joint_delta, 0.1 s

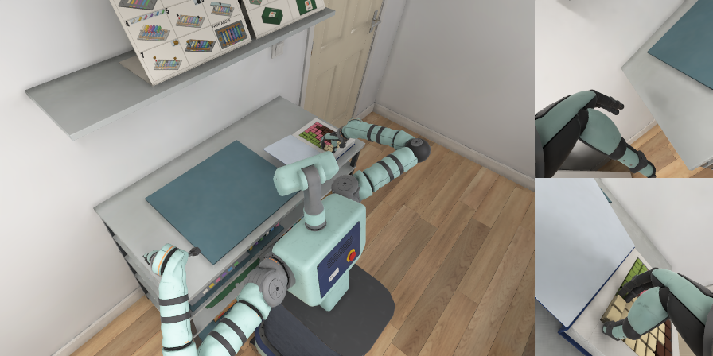R joints 93 139 -94 121 118 -43 9, 381 -517 45, 0 0 -100, 100 0 0, 43, tips 13 11 104, 18 66 105, 3 67 105. L joints -28 84 88 128 137 -117 73, 338 419 197, 0 0 -100, -100 -10 0, 81, tips 13 10 103, 18 -89 104, 3 -90 105. Torso joints 136. Base. Camera -195 570 1134, 44 -51 -74, -73 -68 3

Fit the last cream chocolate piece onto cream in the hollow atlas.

R500500500500500500500501t500499500i500501500m500501500 B500500500
